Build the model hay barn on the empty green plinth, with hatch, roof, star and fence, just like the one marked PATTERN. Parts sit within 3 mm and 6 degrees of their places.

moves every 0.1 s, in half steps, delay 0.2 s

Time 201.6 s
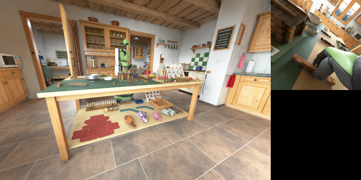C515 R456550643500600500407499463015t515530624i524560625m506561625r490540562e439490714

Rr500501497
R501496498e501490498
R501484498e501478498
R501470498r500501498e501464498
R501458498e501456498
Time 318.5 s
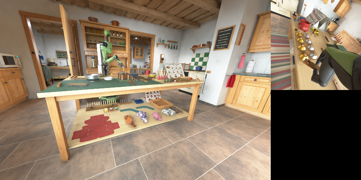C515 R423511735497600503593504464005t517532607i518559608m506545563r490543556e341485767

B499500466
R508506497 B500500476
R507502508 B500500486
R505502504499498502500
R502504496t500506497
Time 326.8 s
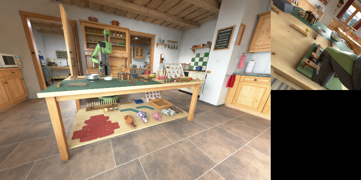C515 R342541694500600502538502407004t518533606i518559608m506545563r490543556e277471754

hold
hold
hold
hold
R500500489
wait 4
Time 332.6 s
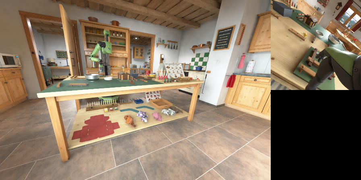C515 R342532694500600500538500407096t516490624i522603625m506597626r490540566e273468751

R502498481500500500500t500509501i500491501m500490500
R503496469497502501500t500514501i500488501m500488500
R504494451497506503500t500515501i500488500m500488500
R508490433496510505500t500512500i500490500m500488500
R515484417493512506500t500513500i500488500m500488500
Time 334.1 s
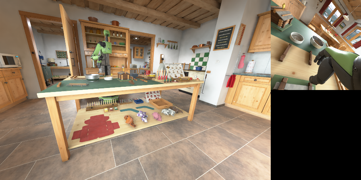C515 R348512645490599490507490401049t515515624i523580626m506579626r490540566e297469723

R512434420496524498500
R511428422496526498500
R511426426499526497500
R510422430502526496500
R508418433502528495500
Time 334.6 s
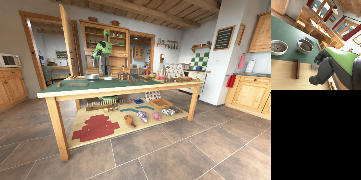C515 R347492624490599490484489402051t515514624i523579625m506579626r490540566e309460708

R506412437503528493500
R503410440504528491500
R502412446504526491500
R503420453504522491500
R506436463504518491500
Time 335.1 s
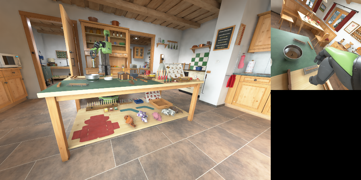C515 R342466610497600496458495409051t515514624i523579625m506579626r490540566e320442693

R509456469504512495500
R516476474503506497500
R521488477
hold
hold
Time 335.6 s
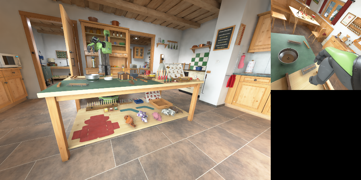C515 R339456607502600499450501414051t515514624i523579625m506579626r490540566e323435689

hold
B498500494
B492500481
R520498480499502502500 B485500465
B481501457
R513494482 B484501463
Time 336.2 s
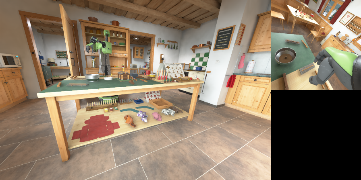C515 R331456608502600499447500415051t515514624i523579625m506579626r490540566e319435690

B492500480
R532500473 B501500489
R540504470 B509500481
R528504471 B516500462
R513500475 B521499445
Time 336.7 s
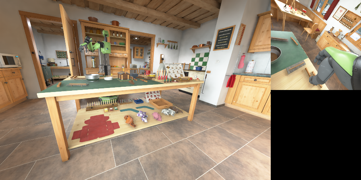C515 R307455613502600498438500422051t515514624i523579625m506579626r490540566e301435696

R509498475 B525499433
R514498473 B527498428
B528498427
B526498430
B524498437
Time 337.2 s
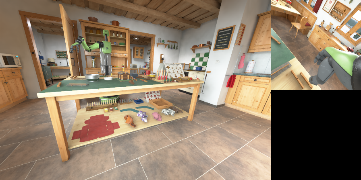C515 R272455613501600498423500436051t515514624i523579625m506579626r490540566e287435695

B519499451
R510498472 B513499467
B506500484
R518496471
hold
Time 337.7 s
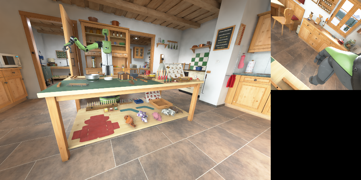C515 R242456618501600498413500451051t515514624i523579625m506579626r490540566e270435698

hold
hold
hold
hold
hold
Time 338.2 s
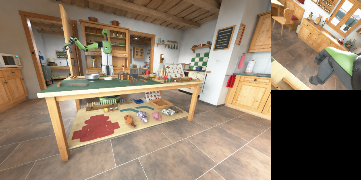C515 R243455619501600498413500451051t515514624i523579625m506579626r490540566e270435698

hold
B500500507
B500500517
B500500524
R517500468 B500500518
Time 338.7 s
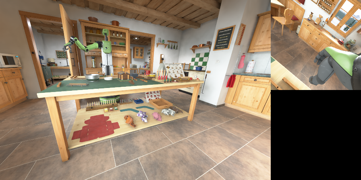C515 R245455618501600498414500450051t515514624i523579625m506579626r490540566e270435697

R513500471
hold
hold
hold
hold
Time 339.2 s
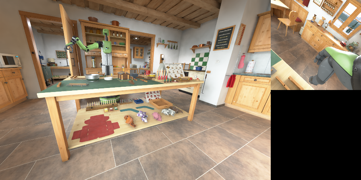C515 R252456614501600498416500446051t515514624i523579625m506579626r490540566e275435694

hold
hold
hold
R511500470
R513504471
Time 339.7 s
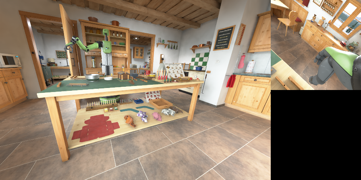C515 R252456614501600498416500446051t515514624i523579625m506579626r490540566e275435694

R513512471e499506497
R513520471e497516497
R511528470e497526497
R511534470e497530497
R511544470e499536497
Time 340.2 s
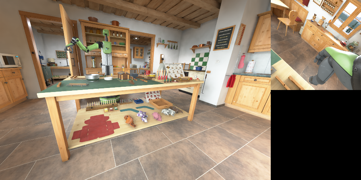C515 R253460614501600498416500446051t515514624i523579625m506579626r490540566e275439694

R511550470e498538499
R513548471e498538499
R513542471e499536497
R512542473e499536497
R512540473e499536497
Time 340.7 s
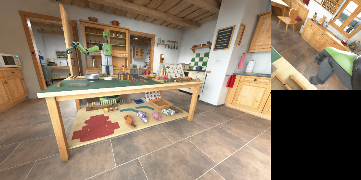C515 R253472614501600498416500446051t515514624i523579625m506579626r490540566e275451694

R510540472e499536497
R510542472e499536497
R510542472e499536497
R512542473e499536497
R512540473e499536497
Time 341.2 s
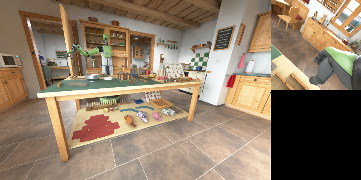C515 R252483613501600498416500446051t515514624i523579625m506579626r490540566e275462694

R512544473e499536497
R512542473e499536497
R511542474e499536497
R510538474e497534497
R510542474e499536497
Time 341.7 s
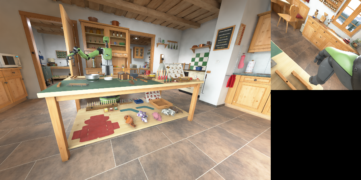C515 R253493613501600498416500446051t515514624i523579625m506579626r490540566e275471695

R510542474e499536497
R511544474e499538497
R511544474e499538497
R511544474e499538497
R511542474e499536497
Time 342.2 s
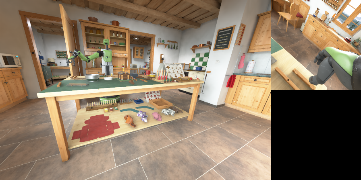C515 R253506613501600498416500446051t515514624i523579625m506579626r490540566e275484695

R510540474e499534497
R510540474e499534497
R511542476e499536497
R511540476e499536497
R511540476e499536497
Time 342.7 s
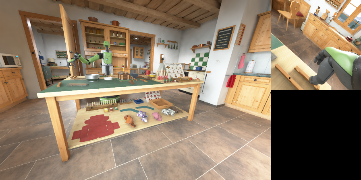C515 R253516613501600498416500446051t515514624i523579625m506579626r490540566e275493694

R509542475e499536497
R509540475e499536497
R509536475e498534495
R511528476e498528495
R511520476e500518496
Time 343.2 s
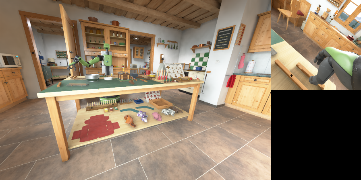C515 R253527613501600498416500446051t515514624i523579625m506579626r490540566e275504694

R511510476e499508497
hold
hold
hold
hold
R495498476502502501500
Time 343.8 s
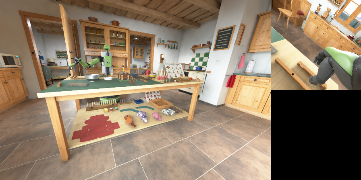C515 R253530613501600498416500446051t515514624i523579625m506579626r490540566e275510694

R480500476502504501500
R477518479504506502500
R483540484503506503500
R495544482503504503500
R504536477
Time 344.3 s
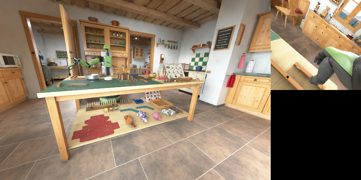C515 R247534614501600500414500449051t515514624i523579625m506579626r490540566e274509695

R508520477
hold
hold
hold
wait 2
R508508477500504500500
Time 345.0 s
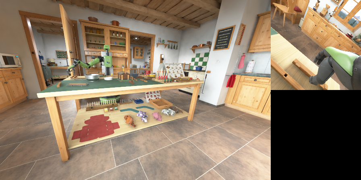C515 R247538614500600500414500449051t515514624i523579625m506579626r490540566e273511696

R508514477499508497500t500504500i500496500m500495500
R506524481498516495500t500505500i500495500
R506532483498518495500t500505500i500495500m500495500
R506540483499514497500t500504500i500495500m500496500
R505542478498508499500t500504500
R506536476500504500500r500500499
